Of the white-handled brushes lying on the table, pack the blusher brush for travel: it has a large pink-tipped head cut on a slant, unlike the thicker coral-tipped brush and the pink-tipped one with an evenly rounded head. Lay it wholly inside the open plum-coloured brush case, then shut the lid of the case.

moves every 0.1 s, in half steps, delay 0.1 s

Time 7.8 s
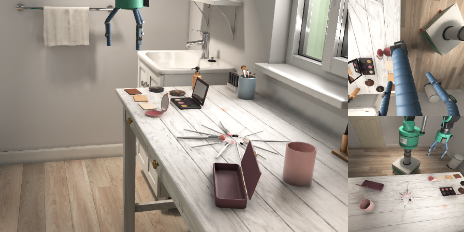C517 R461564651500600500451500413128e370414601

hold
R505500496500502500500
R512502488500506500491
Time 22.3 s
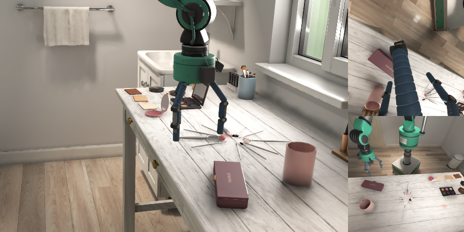C517 R511593512501600500400501506128e411446540

R494488500
hold
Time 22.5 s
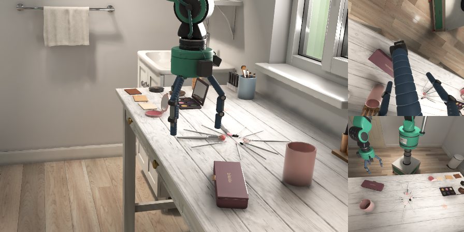C517 R510591512501600500400501506128e409443540

hold
hold
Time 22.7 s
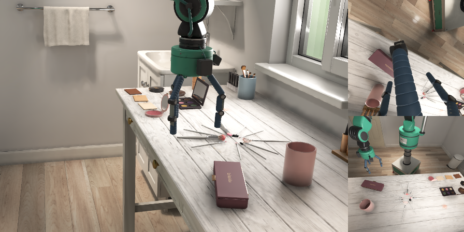C517 R510590512500600500400500506128e409443540

hold
hold
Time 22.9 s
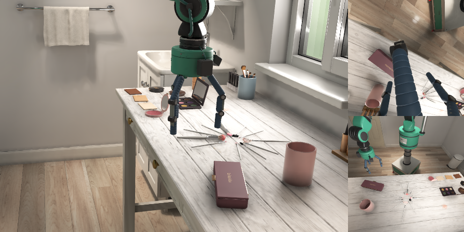C517 R510591512500600500400500506128e409443540

hold
hold
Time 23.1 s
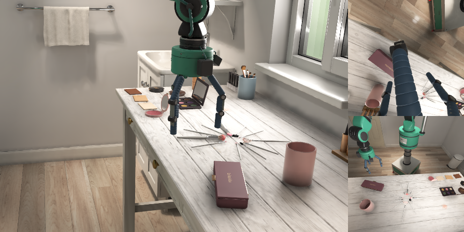C517 R510591512500600500400500506128e409443540

hold
hold
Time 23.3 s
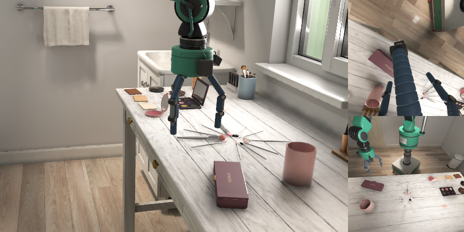C517 R510591512500600500400500506128e409443540

hold
hold
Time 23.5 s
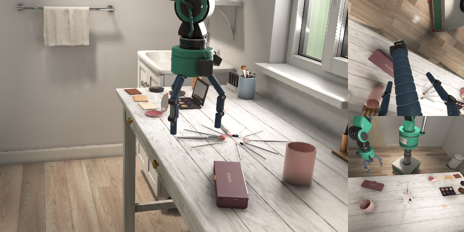C517 R510591512500600500400500506128e409443540

done
